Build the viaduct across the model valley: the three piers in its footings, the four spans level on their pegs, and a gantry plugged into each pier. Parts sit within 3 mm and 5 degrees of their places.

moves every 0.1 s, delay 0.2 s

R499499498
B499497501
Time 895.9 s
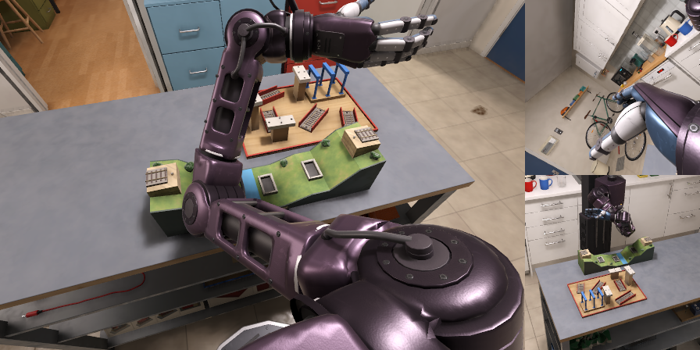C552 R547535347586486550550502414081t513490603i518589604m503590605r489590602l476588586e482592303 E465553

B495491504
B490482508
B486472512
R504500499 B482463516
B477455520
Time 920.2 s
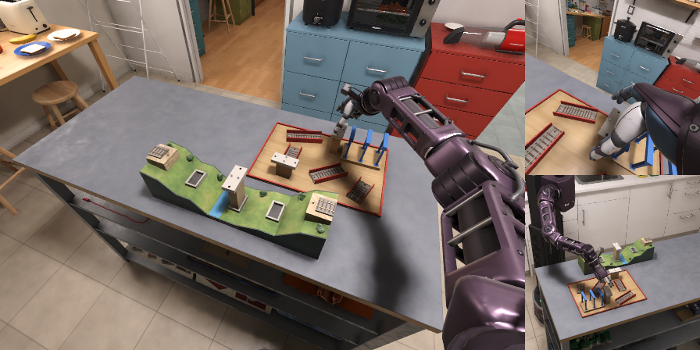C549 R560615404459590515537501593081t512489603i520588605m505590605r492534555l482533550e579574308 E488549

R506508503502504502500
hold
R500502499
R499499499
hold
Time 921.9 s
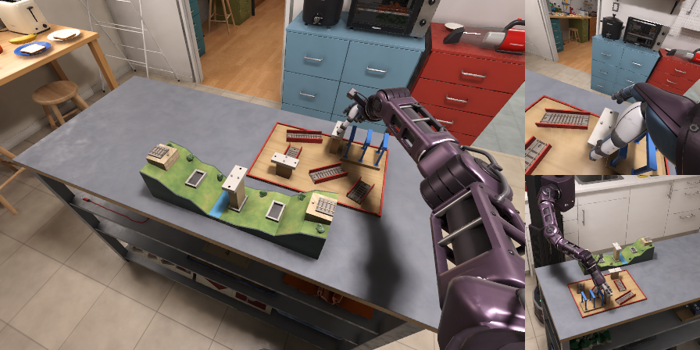C549 R563621406457588520543500590081t512489603i520588605m505590605r492534555l482533550e576577309 E488549

R499515499
R499509498
R499503499500500500500
hold
hold
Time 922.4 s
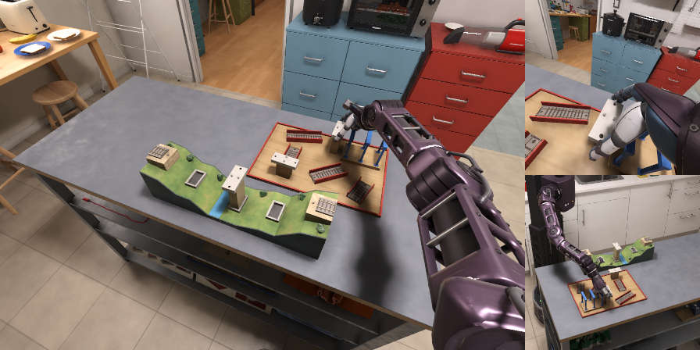C549 R563627407457588520543500590081t512489603i520588605m505590605r492534555l482533550e572579310 E488549

hold
hold
Rt500512502i500493501m500492501
Rt500516502i500488501m500487501
Rm500488500
Rt500501501i500504499m500499500
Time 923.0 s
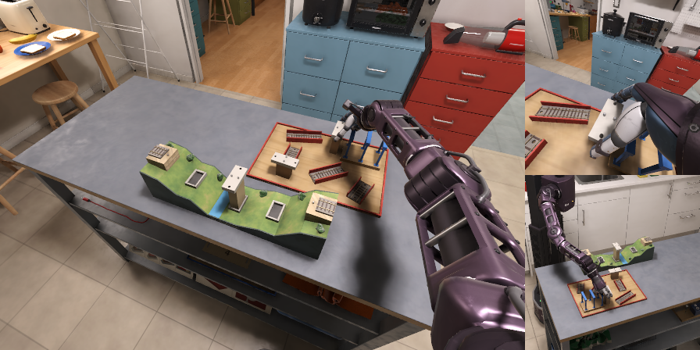C549 R563627407457588520543500590074t512496604i520583606m505583606r492534555l482533550e572579310 E488549

Rt501510502i499502501m500499500r500500499l500500499
Rt501519501i499496501m500495500r500500498l500500498
R500499498t501524500i499491502m500490500r500500497l501500498
Rt500521500i500490502m500488500l501500498
Ri500489503m500486500r500500498l501500498
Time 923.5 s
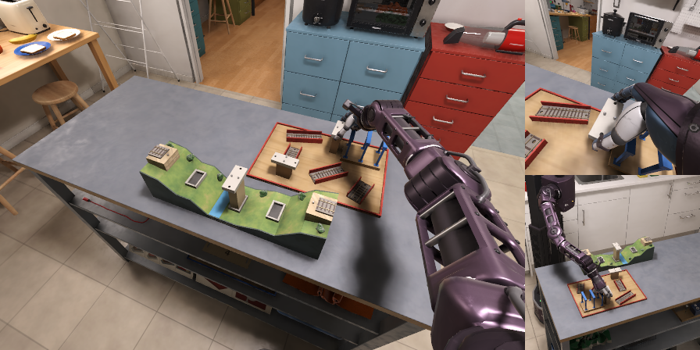C549 R563627407457588520543500590071t513500605i520585606m505584605r492534553l482533548e572579310 E488549

Rr500500498
Rr499500498l500500498
hold
R499496498t500521500r500500498l500500498
R499489498
R496478495e516490495
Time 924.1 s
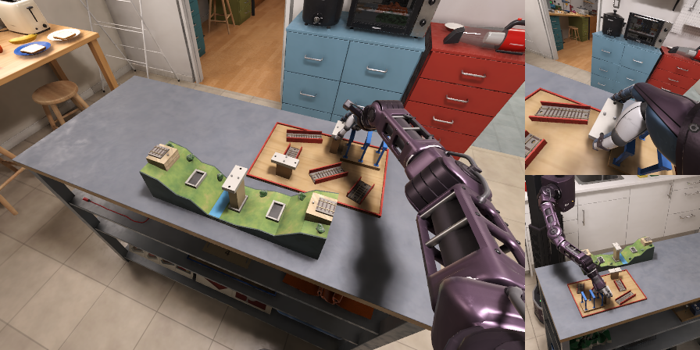C549 R563627407457588520543500590071t513500605i521584606m505583606r492533550l482533546e572579310 E488549

R491465489r500501499l500501499
R483460478
R476459468500499500500
R470464460
R466468456i499490502r499501499l500501499
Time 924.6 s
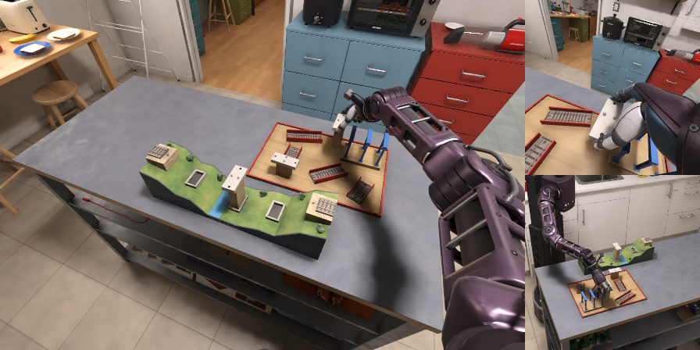C549 R559615402458588520543500590071t512500605i520584606m505583606r492534548l482534544e584574304 E488549

R465473455500499501500
R463475454500498501500
R463479454
R463481453t501521500r500501499
R463484452500499500500
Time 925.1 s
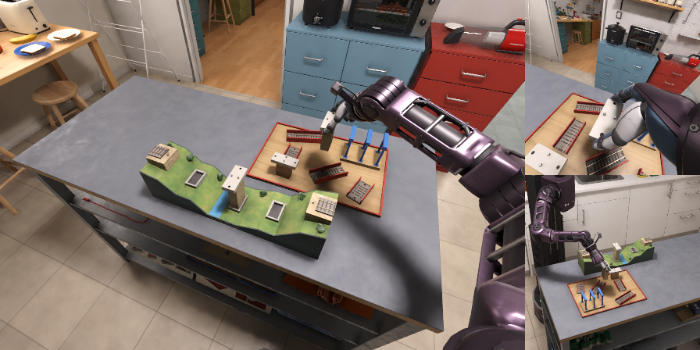C549 R543601382457588520542499591071t512500605i520584606m505583606r491535548l482535543e594571297 E488549

R462486452e502495500
R462490452500498500500e501490503
R461493452e497486508
R461501452500498501500e493479512
R461511453e490470517
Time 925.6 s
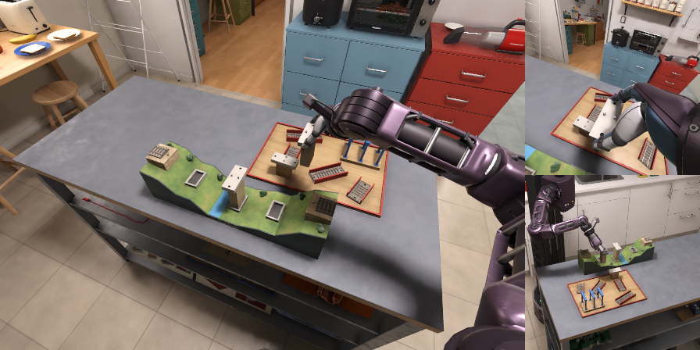C549 R526595359457588520540498592071t512500605i520584606m505583606r491536547l482535543e594568297 E488549

R469523460e486471518
R478532470499499500500e485485515
R486534481e487497511
R492530489e491502507
R496521496e495502504
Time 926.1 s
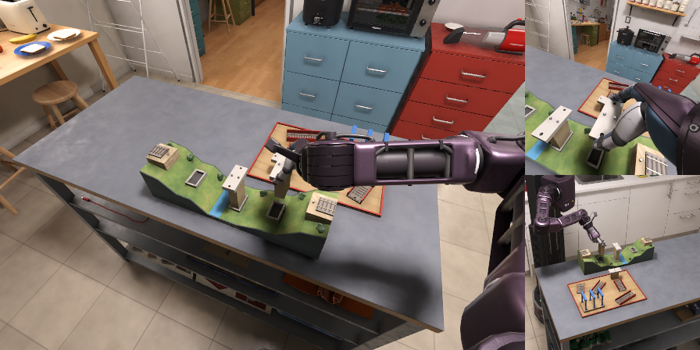C549 R512604341456588520539499592071t512500605i520584606m505583606r491536547l482535543e588559305 E488549

R498513498e497501502
R499506499e499502500
Re501501499
R500500499
hold
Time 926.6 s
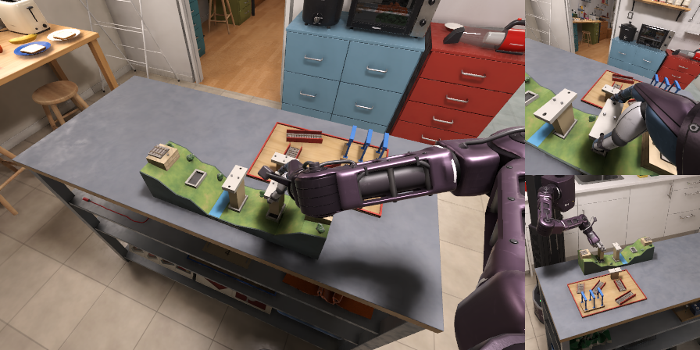C549 R510612339456588519539499592071t512500605i520584606m505583606r491536547l482535543e586561306 E488549

hold
R499500499
R499502499501500502500
R500504499502501503500
R500506499502501504500
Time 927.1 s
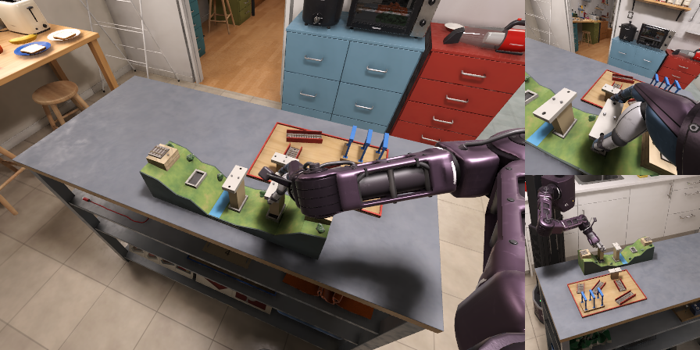C549 R510613339455587519539499592071t512500605i520584606m505583606r491536547l482535543e587561306 E488549

R500506499
R499506499
R499506499
R499506499
R500506499
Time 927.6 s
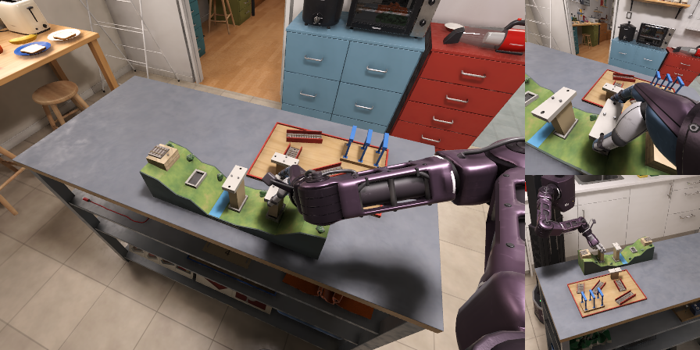C549 R510616339453585521539499592071t512500605i520584606m505583606r491536547l482535543e587564305 E488549

R500505499
R499504499
R499502499
hold
hold
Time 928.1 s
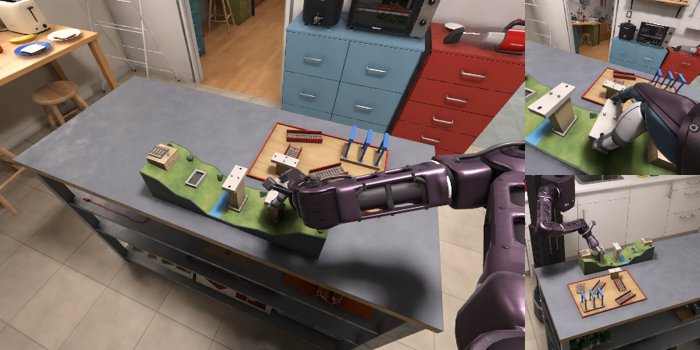C549 R511619339453585521539499592071t512500605i520584606m505583606r491536547l482535543e587565305 E488549

R499500499t501514500i499494501m501492500
Rt500503500i500499500m500498500
Rt500499500i500501500m500502500
Rt500497500i500502499m500504500
Rt500497500i500501500m500504500
hold
Rm500501500
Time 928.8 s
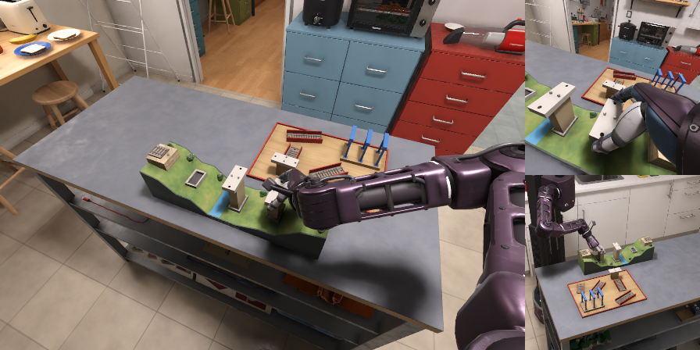C549 R511619339453585521539499592078t512496605i520586605m505587606r491536547l482535543e587565305 E488549

Rt500497500i500501500r500500501l500500501
hold
hold
Rt500499500r500500501l500500501
hold
Rr500499501
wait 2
R499499499l501499500
R499496499
R499491499
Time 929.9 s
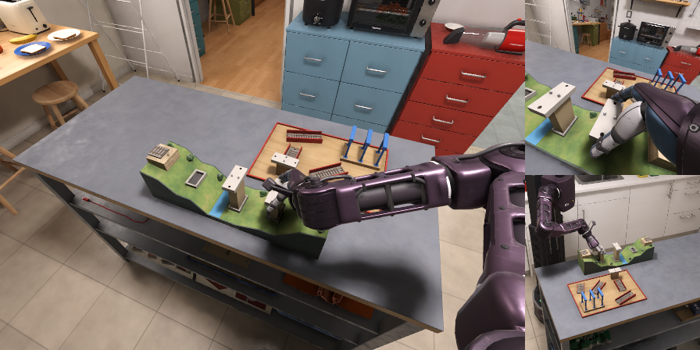C549 R511619339453585521539499592081t512492604i520587605m505588606r492535549l481535545e587565305 E488549

R500485503r500500501l500500501
R501479512499501498500t500499500m500501500r500500502l500499502
R504478525498501496500l501498503e499479504
R506484540497501493500t500499500i500502500r500500502
R509494552496502491500l501499502
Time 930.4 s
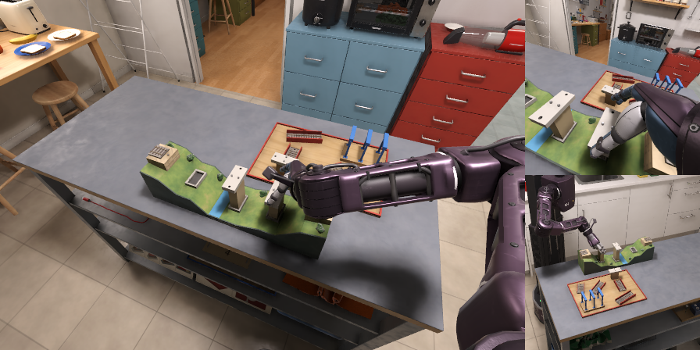C549 R511611344455587521540499592081t512491604i520586605m505588606r492535551l482533546e587560305 E488549

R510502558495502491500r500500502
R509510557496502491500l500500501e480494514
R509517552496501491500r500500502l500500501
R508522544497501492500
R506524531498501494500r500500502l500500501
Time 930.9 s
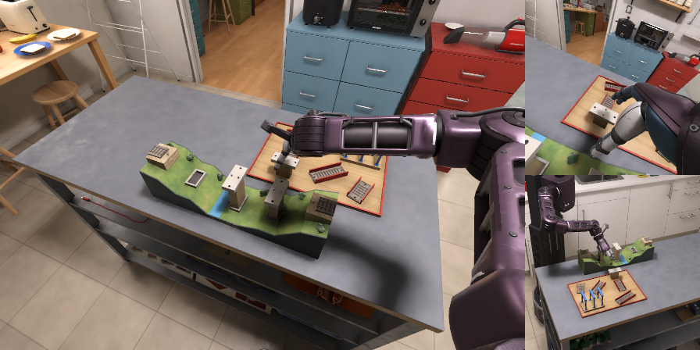C549 R517613370468594515542500591081t512491604i520588605m505589606r492534553l482532549e579555311 E488549

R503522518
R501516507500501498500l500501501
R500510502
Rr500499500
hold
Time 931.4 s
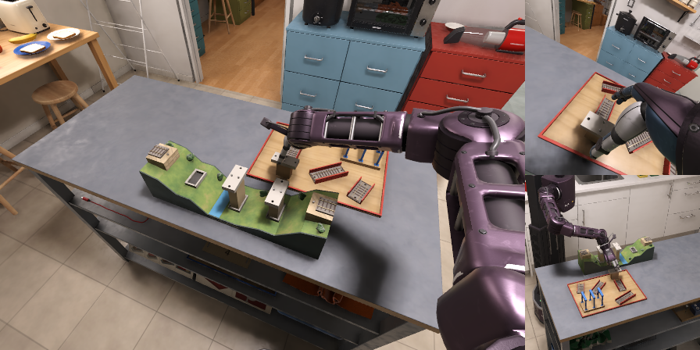C549 R519622379473596513543500590081t512491604i520588604m505589606r492534555l482533550e573559314 E488549

hold
R499503498t500511501i500490501m500492500
R499506498t500515501i500485501m500489500
R499510499i500487500m500489499
R500511499t500510500i500490500m500489500
R500514499t500504500i500495500m500495500
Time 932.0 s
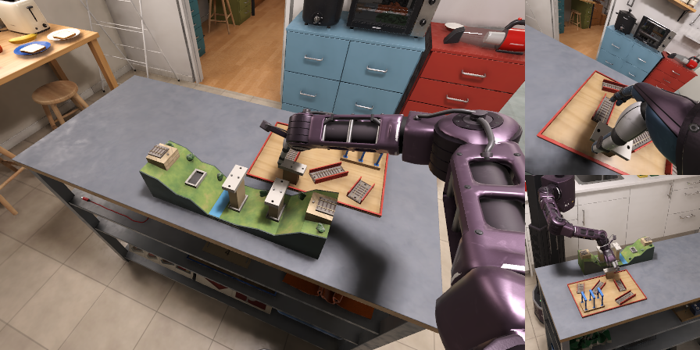C549 R519624379473596513544500590063t512502605i520576606m505580606r492533555l482533550e572561314 E488549

R500514498t500503500m500495500
R499513499t500502500m500499500e496504501
R499511499t501508500i499497500m500496500r500500499l500500499
R499509499t500516498i499493499m500493499r500500498l500500498
R501509499t498509499i500497500m500497500r500500497
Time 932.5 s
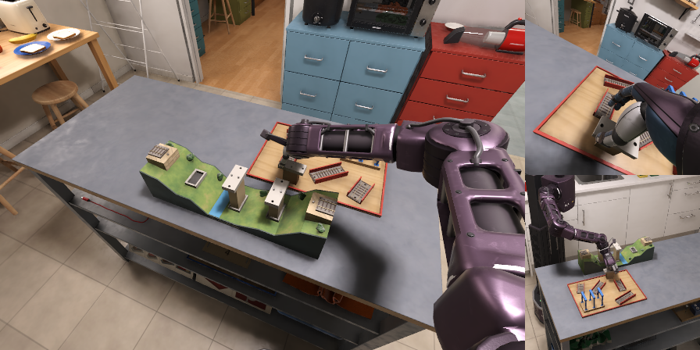C549 R518630379473595513544500590050t514508605i520570605m505572605r492533555l482533550e571564315 E488549

Rt498496500i500502500r500500501l500500501
Rt499490500i500504500m500502500
Ri500503500
Rt500497500
R499499499
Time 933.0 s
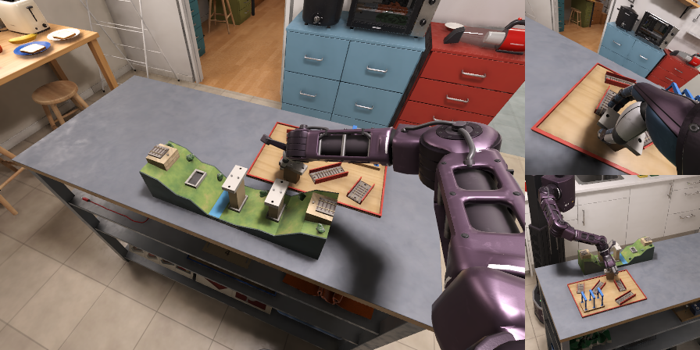C549 R519633379473596513544500590045t513511604i520569605m505569605r492533555l482533550e571565314 E488549

Rt500513500i500488500m500489500
hold
Rt500512500i500488500m500489500
Rt501501500i500498500m501500500
Rt501510498i499495499m500498499r500501499l500500499
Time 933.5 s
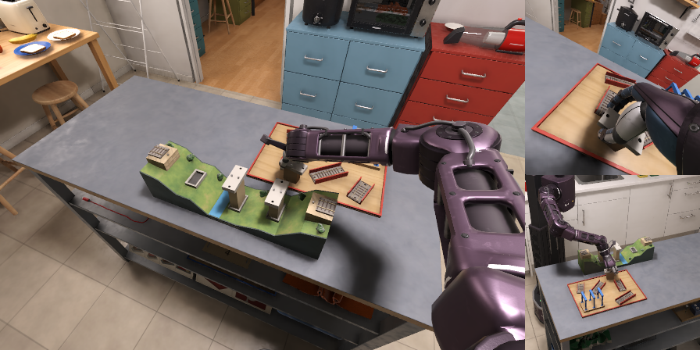C549 R519633379473596513544500590031t512517605i520561606m505560605r492533555l482533550e571565314 E488549

Rt502518495i499492497m500495497r500500497l501500498
Rt502521494i499490497m500493497
R499499499t502521494i499487497m500490497r500500498l501500498
Rr500500498l501500498
Ri498486497r500500498
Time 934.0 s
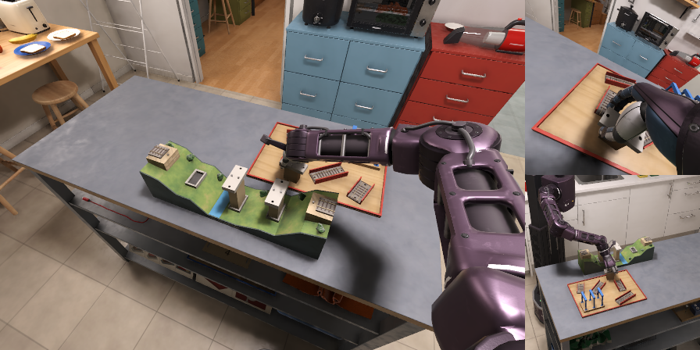C549 R519633379473596513544500590029t512519604i520561605m505560604r492534553l482533548e571565314 E488549

Ri498487497r500500498l500500498
R499498499
R499493499t503521494r500500498l500500498
R499485499
R496471498500497500500
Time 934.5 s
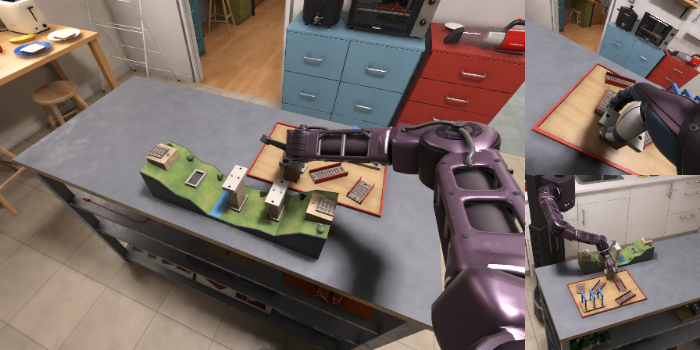C549 R519632379473596513544500590029t512519604i520561605m506560605r492534550l482533545e571565314 E488549

R491460497500494500500r500501499l500501499
R483451495500488500500e506473500
R477450493500484500500e504473500
R473453493500480500500e502475501
R472459493500479500500t503521494r499501499l500501499e499479500
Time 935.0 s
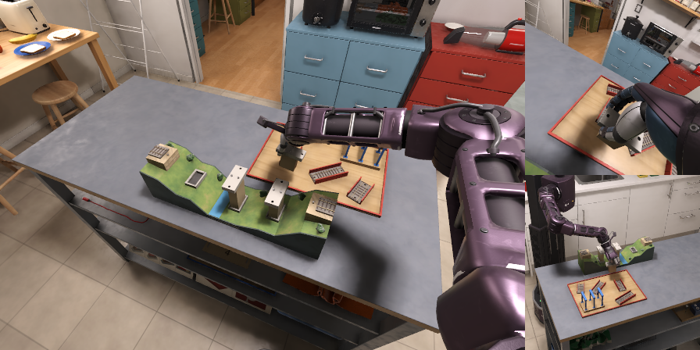C549 R513614378472595509531500595029t512518604i520561605m506560605r492534548l482534544e573555314 E488549

R472465493500479500500e497483501
R472470492500479500500e496485501
R471472492500479500500e493485502
R471474492500479500500
R471478492500479500500
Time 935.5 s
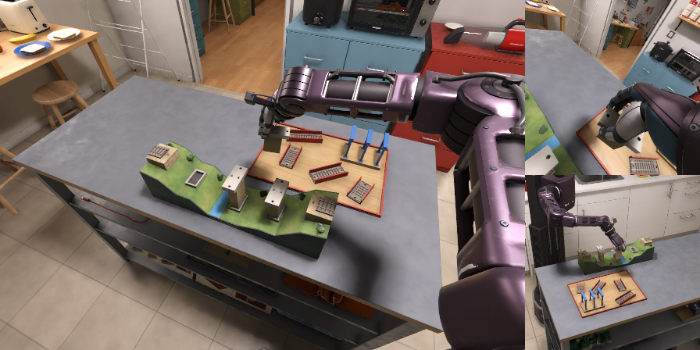C549 R500598374470596499497500600029t512518604i520561605m506559605r491535547l482535543e571547315 E488549

R472480493500479500500
R472482493500479501500
R471484493500480501500
R471487492500479500500
R471489492500479500500
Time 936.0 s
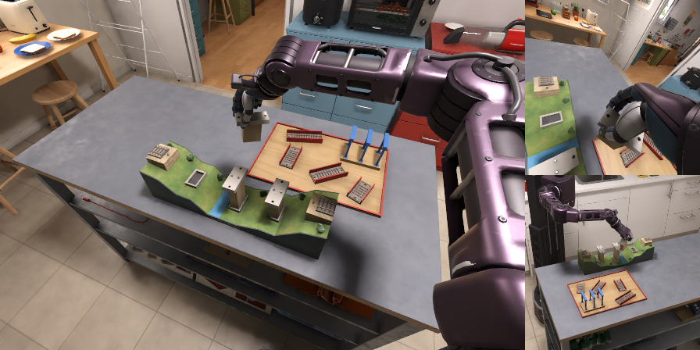C549 R487589371472595489463500593029t513518604i520561605m506559605r491535547l482535543e565544317 E488549

R472493492500479500500
R472496492500480500500
R471499492501479500500
R471502492501479500500
R471508492501479500500
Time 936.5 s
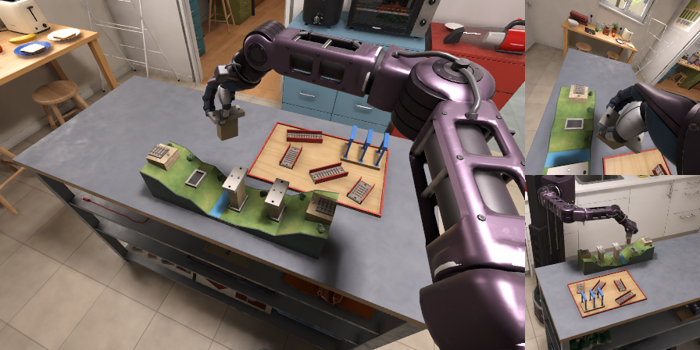C549 R474586367477595480433500575029t513518604i520561605m506559605r491535547l482535543e554546320 E488549

R471514492500480500500
R472525492500480500500
R473535493500481500500e463522499
R479544494501485500500
R485544496501490500500
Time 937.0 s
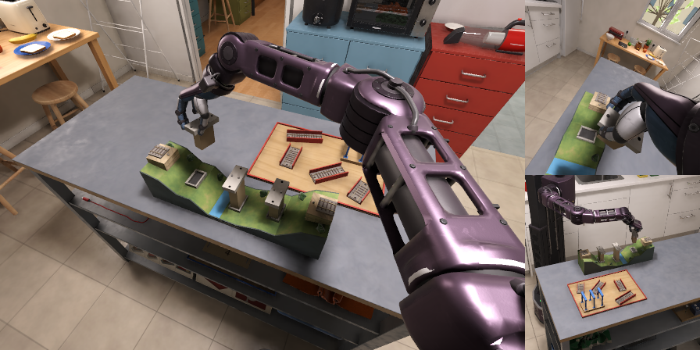C549 R460595364485595473412500548029t513518604i520561605m506559605r491535547l482535543e538555322 E488549

R492538496501495500500
R496528498501498500500t504521494r500501499
R499518498
R500510499
R500503499
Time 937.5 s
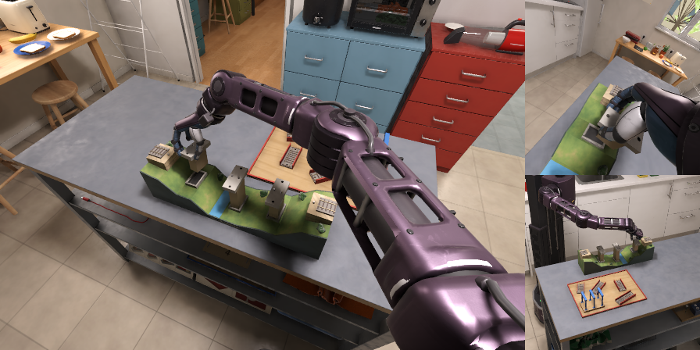C549 R457612363488595472408500539029t514518604i520561605m506559605r491536547l482535543e530565320 E488549

R499501499500500499500
hold
hold
hold
R499499498501499500500
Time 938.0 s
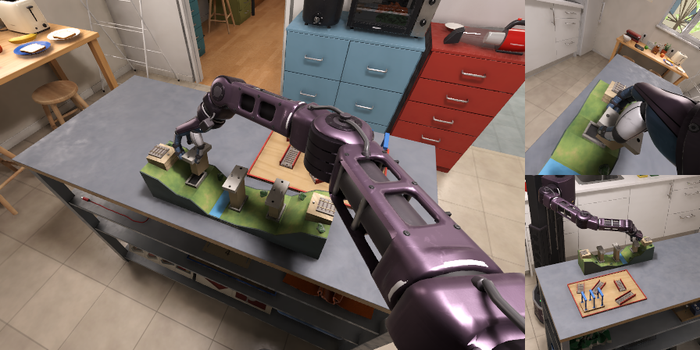C549 R457613363488595472408500539029t514518604i520561605m506559605r491536547l482535543e530565320 E488549

R498499495501497500500
R497499493502496500500
R497499492502496499500
R497500493502496499500t501521494m499491497
R497500493502496499500
R496500493502496499500
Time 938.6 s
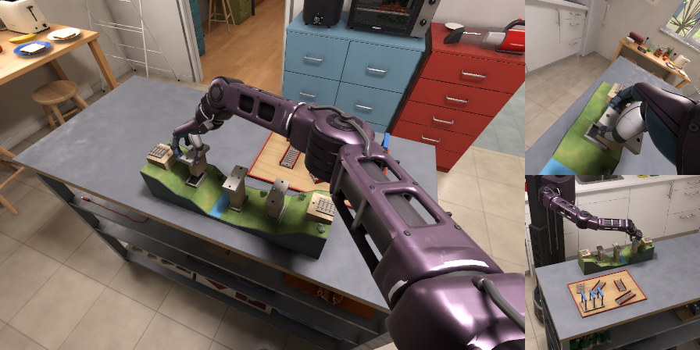C549 R456613361490596474406500535029t514518604i520561605m506559605r491536547l482535543e530565320 E488549

R496499492502496499500
R497499493502496499500
R497499492502496500500
R497500493502496500500
R497502494
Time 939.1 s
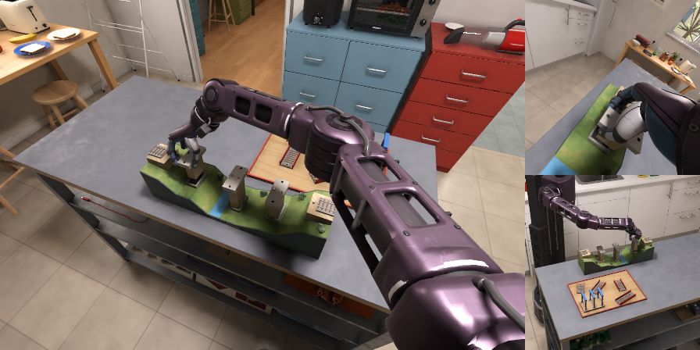C549 R455613358493597476404500528029t513518604i520561605m505559605r491536547l482535543e530565320 E488549

R498504497
R499505498500499499500
R499505499
R499505498
R499506499
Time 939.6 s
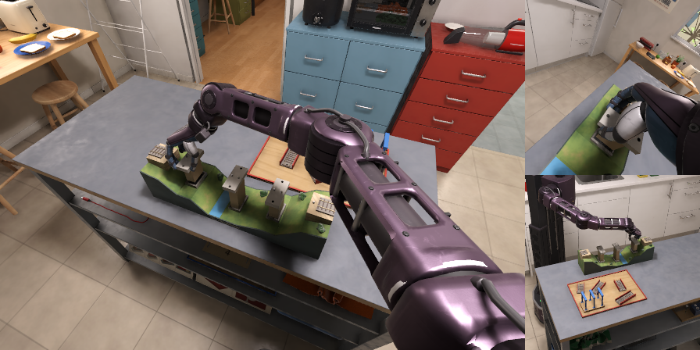C549 R454615357494597477403500525029t513518604i520561605m505559605r491536547l482535543e529567320 E488549

R500506499
R500505499
R499505498
R499504499
hold
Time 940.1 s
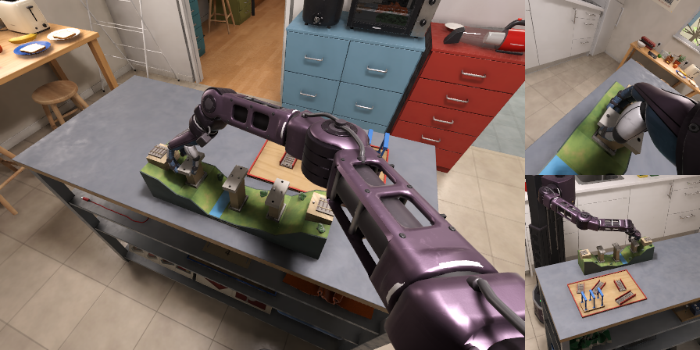C549 R454618357495597477403500525029t513518604i520561605m505559605r491536547l482535543e529568319 E488549

R500500499
hold
hold
hold
Rt500512498i500493499m500495499
Rt500501500i500499500m500499500
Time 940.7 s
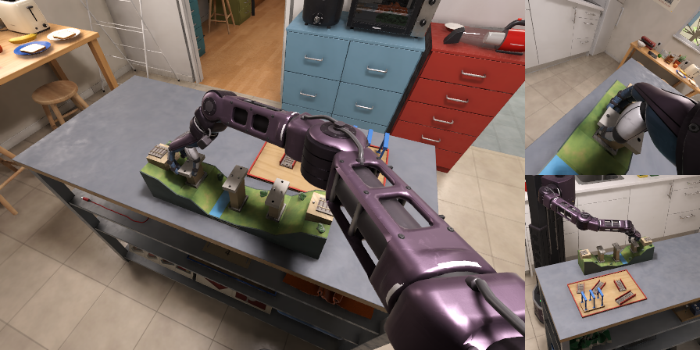C549 R454619357495597477403500525029t513518604i520561605m505559605r491536547l482535543e528569319 E488549

Rt500498500i500502500m500502500
Rt500497500i499504500m500504500
Rt500492500i500509500m500509500r500500501l500500501
Rt500487500i500512500m500513500r500499503
Rt500490500i500509500m500510500l500498504
Rt500495500i500504500r500499505l500499503
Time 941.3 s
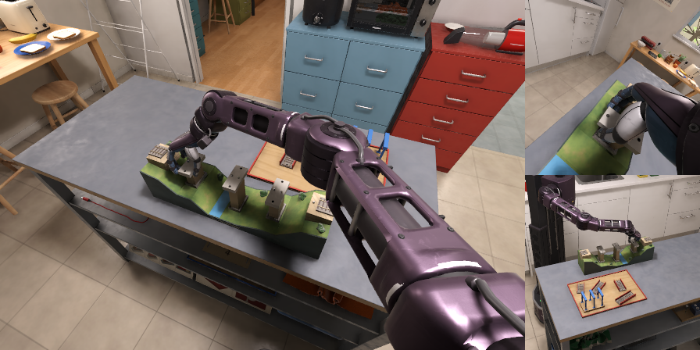C549 R454619357495597477403500525042t513512605i520568606m505566605r491536547l482535543e528569319 E488549

Rl501499505
Rl501499503
R499499499r500500502
R499498499r500500502l500500501
R499495499l500500501
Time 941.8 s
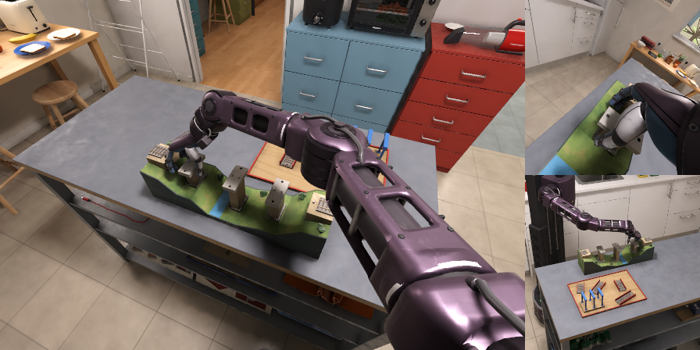C549 R454619357495597477403500525056t513505605i520574606m505574605r491534553l482533549e528569319 E488549

R499489499e503491501
R505483500500502500500r500499501
R516476502499505501500
R532476505498509501500
R547481509497513502500
